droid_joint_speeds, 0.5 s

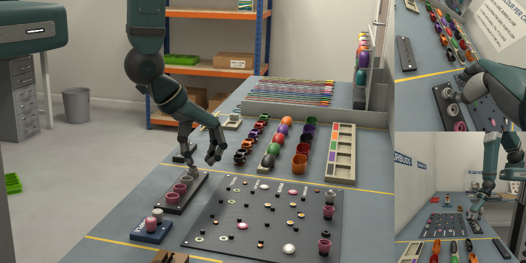R joints -53 59 124 -40 0, 316 362 853, 0 0 -100, 61 80 0, 26, tips 15 27 125, 21 67 126, 4 68 125. Torso joints 792. Camera 861 -394 1227, -56 77 -32, 81 59 1

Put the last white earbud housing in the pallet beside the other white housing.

[0.26, 0.07, -0.50, 0.44, 0.00, 0.73, 0.000, 0.000, 0.000, 0.000, 0.000, 0.000, 0.000, 0.000, 0.000, 0.000]
